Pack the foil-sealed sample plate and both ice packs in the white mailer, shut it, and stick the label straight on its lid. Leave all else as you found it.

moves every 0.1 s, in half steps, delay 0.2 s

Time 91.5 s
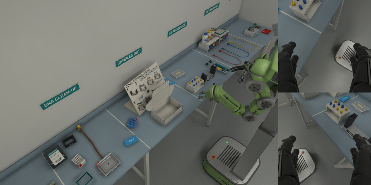C545 R701811606422562492486496599126t518426647i518574647m482574647r482426647e737796539 L626812542510584553595508470126t518574647i518426647m482426647r482574647e682799487

hold
R518516518510500487500 L485482510503490500500
R544542546524502467500 L456456527507476499500
R563554568532502453500 L438440537508466500500
R570548577536500449500 L432436540510464501500
R575534580536500449500 L432436540511464500500
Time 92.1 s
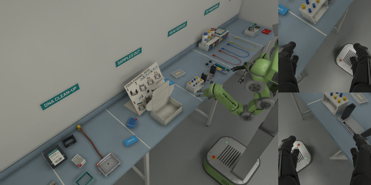C545 R710819614436577502485484598126t518426647i518574647m482574647r482426647e737798542 L618804547502582558599508485126t518574647i518426647m482426647r482574647e675798489

R580522582536502449500e504508513 L434434541511462500500e449480520
R581508583538500447500e507508521 L435434540511462500500e449480523
R583496584538498447500e506510523 L435434537511464503500
R581482583538498447500e506508523 L435434540511464503500
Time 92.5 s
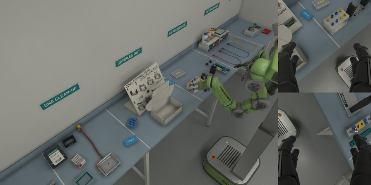C545 R727825633468592525475467591126t518426647i518574647m482574647r482426647e739799548 L603790556486577562599507513126t518574647i518426647m482426647r482574647e662795494

R578468583539498449500 L434434541511462500500
R575454583539498449500 L434434541511462500500
R570444580539498449500 L435434540510462501500
R564430577539498449500 L437434539511462503500
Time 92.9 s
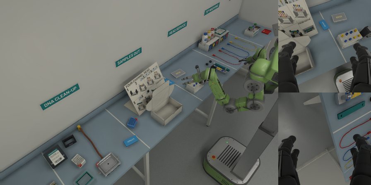C545 R745819651502587549458456579126t518426647i518574647m482574647r482426647e740801553 L588776565470573562592505539126t518574647i518426647m482426647r482574647e649790503

R560418573539496449500 L437434539511464503500
R551406568538494450500 L444442534510468501500
R539398561538494450500 L455454526507474501500
R527390555539494449500 L472470514504484501500
